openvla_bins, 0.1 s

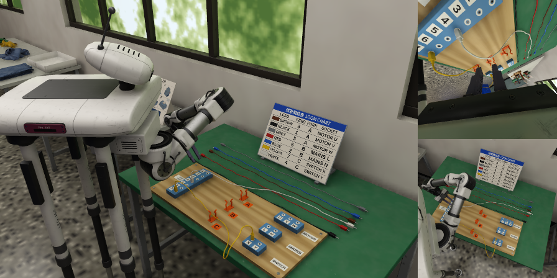R -62 94 1736, 52 85 -11, 84 -47 28, 21. Base. Camera 1080, -5 -88 -48

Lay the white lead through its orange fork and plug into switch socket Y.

139 127 122 136 141 127 48 128 128 128
